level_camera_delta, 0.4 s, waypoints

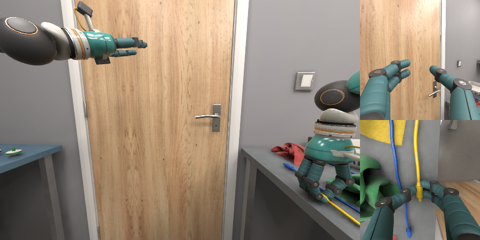R 349 223 273, 0 100 -1, -100 0 5, 7, tips 0 -14 143, 12 8 146, -12 11 144. L -138 -174 415, 57 -30 76, 81 6 -58, 39, tips 0 29 146, 12 -27 146, -12 -28 147. Base. Camera 239, 0 14 99, 100 0 0

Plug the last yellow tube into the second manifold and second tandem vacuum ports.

R500453500500500500493t500516493i500485493m500490496 L560543474493510504499t500500500i500500500m500500500 B500500500
